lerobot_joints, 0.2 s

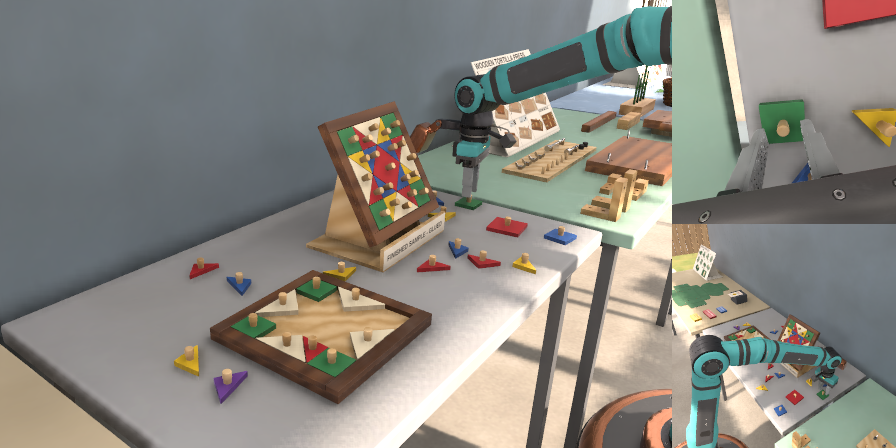R joints 23 7 107 0 66 -23, 644 -246 41, -1 1 -100, 0 100 1, 34. Base. Camera 268 1106 526, 44 -81 -39, -88 -48 1
{"j1.pos": 23.0, "j2.pos": 6.6, "j3.pos": 107.2, "j4.pos": 0.2, "j5.pos": 66.5, "j6.pos": -22.9, "grip.pos": 31, "forward.pos": 0.0, "left.pos": 0.0, "turn_left.pos": 0.0}

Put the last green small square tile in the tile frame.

{"j1.pos": 23.0, "j2.pos": 7.1, "j3.pos": 108.1, "j4.pos": 0.2, "j5.pos": 65.1, "j6.pos": -22.9, "grip.pos": 31, "forward.pos": -0.1, "left.pos": -0.2, "turn_left.pos": 0.0}
